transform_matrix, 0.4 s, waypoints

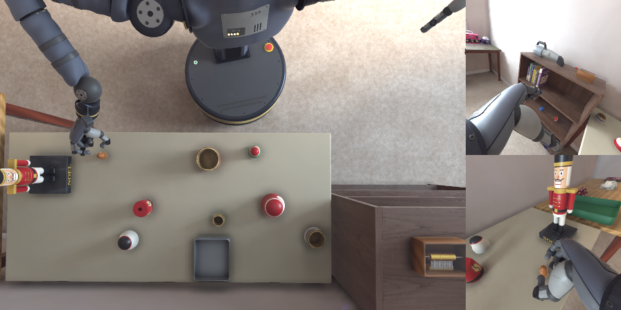R 351 -526 89, 61 16 -77, 21 -98 -4, 22, tips 16 21 106, 17 72 108, 6 43 74, -10 40 66, -22 39 60. L 287 469 335, 62 -49 -61, -68 -73 -11, 96, tips 15 12 123, 21 -106 124, 4 -106 125, -13 -107 122, -28 -104 102. Base. Camera 483 -102 1088, -3 0 -100, 20 98 -1
right matrix: 0.760 0.214 0.614 0.351 0.143 -0.976 0.164 -0.526 0.634 -0.037 -0.772 0.089; gripper: 0.022; thumb: 0.016 0.021 0.106; index: 0.017 0.072 0.108; middle: 0.006 0.043 0.074; ring: -0.010 0.040 0.066; little: -0.022 0.039 0.060
left matrix: 0.389 -0.678 0.624 0.287 -0.480 -0.727 -0.491 0.469 0.786 -0.109 -0.609 0.335; gripper: 0.096; thumb: 0.015 0.012 0.123; index: 0.021 -0.106 0.124; middle: 0.004 -0.106 0.125; ring: -0.013 -0.107 0.122; little: -0.028 -0.104 0.102
base: 0.000 0.000 0.000

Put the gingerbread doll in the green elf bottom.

right matrix: 0.781 0.095 0.617 0.333 0.074 -0.995 0.060 -0.545 0.620 -0.002 -0.784 0.069; index: 0.017 0.073 0.108; middle: 0.006 0.043 0.075; little: -0.021 0.039 0.059
left matrix: 0.389 -0.677 0.624 0.287 -0.480 -0.727 -0.490 0.469 0.786 -0.109 -0.608 0.335
